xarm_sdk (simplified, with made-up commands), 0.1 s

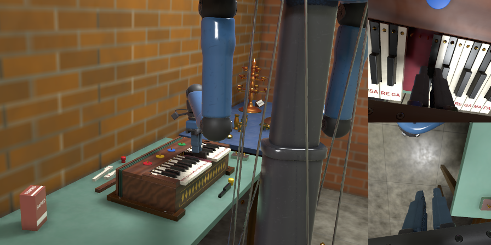R 404 -159 186, 0 0 -100, 24 97 0, 15. L 321 236 146, -3 -6 -100, 86 -50 0, 10. Base. Camera -1197 371 677, 96 -5 -27, -4 -100 4
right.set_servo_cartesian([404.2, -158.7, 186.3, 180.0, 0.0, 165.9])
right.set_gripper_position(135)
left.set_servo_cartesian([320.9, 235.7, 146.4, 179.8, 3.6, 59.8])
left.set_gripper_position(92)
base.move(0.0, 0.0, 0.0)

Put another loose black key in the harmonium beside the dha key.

right.set_servo_cartesian([404.6, -158.6, 186.2, 180.0, 0.0, 165.9])
left.set_servo_cartesian([322.0, 236.6, 145.1, 180.3, 5.0, 59.9])
left.set_gripper_position(3)
